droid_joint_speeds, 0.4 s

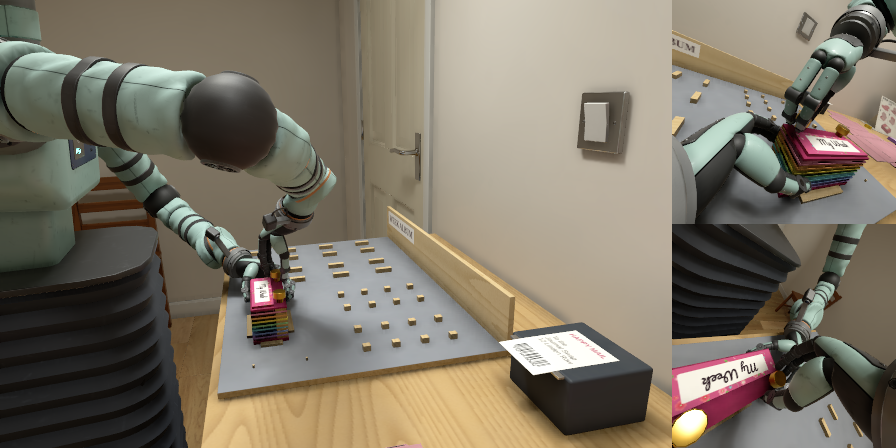R joints 73 53 -86 103 127 -56 -49, 382 -86 93, 0 -1 -100, -39 92 -1, 30, tips 12 18 105, 20 60 106, 5 61 106. L joints 26 31 -65 101 -15 -14 134, 363 -73 45, -11 -93 -34, -99 11 1, 58, tips 13 -4 104, 18 -74 105, 3 -74 105. Torso joints 291. Base. Camera 271 -861 392, 27 92 -27, 96 -29 -4

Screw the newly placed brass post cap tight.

[0.16, -0.58, 0.04, -0.65, 0.75, -1.62, -1.11, 0.62, 0.000, 0.000, 0.000, 0.000, 0.000, 0.000, 0.000, 0.000, 0.000, 0.00, 0.00, 0.00, 0.00, 0.00, 0.00, 0.00, 0.29, 0.000, 0.000, 0.000, 0.000, 0.000, 0.000, 0.000, 0.000, 0.000, 0.000, 0.000, 0.000, 0.000]
